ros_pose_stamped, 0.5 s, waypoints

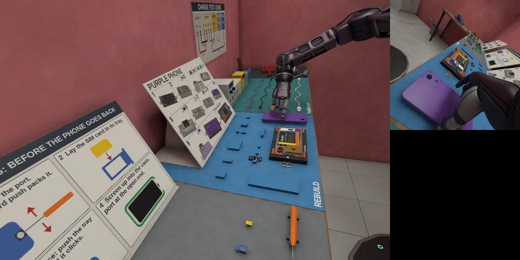R 96 -579 840, 0 0 -100, 88 47 0, 54, tips 13 -6 104, 13 84 105, 5 36 62, -9 34 56, -18 32 50. Base. Camera 828 -134 1201, -49 -75 -45, -79 60 -12
pose: {position: {x: 0.0961, y: -0.5787, z: 0.8401}, orientation: {x: 0.516, y: 0.857, z: 0.002, w: 0.001}}
gripper: {position: 0.0538}
thumb: {thumb_x: 0.0126, thumb_y: -0.0065, thumb_z: 0.1041}
index: {index_x: 0.0130, index_y: 0.0837, index_z: 0.1051}
middle: {middle_x: 0.0048, middle_y: 0.0362, middle_z: 0.0623}
ring: {ring_x: -0.0087, ring_y: 0.0335, ring_z: 0.0559}
little: {little_x: -0.0181, little_y: 0.0324, little_z: 0.0501}
base: {forward: 0.0000, left: 0.0000, turn_left: 0.000}

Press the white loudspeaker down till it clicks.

pose: {position: {x: 0.1101, y: -0.5667, z: 0.8461}, orientation: {x: 0.620, y: 0.784, z: 0.001, w: 0.001}}
gripper: {position: 0.0387}
thumb: {thumb_x: 0.0127, thumb_y: 0.0045, thumb_z: 0.0962}
index: {index_x: 0.0130, index_y: 0.0732, index_z: 0.0955}
middle: {middle_x: 0.0048, middle_y: 0.0369, middle_z: 0.0630}
ring: {ring_x: -0.0088, ring_y: 0.0334, ring_z: 0.0562}
little: {little_x: -0.0178, little_y: 0.0324, little_z: 0.0501}
base: {forward: -0.0001, left: 0.0000, turn_left: 0.000}
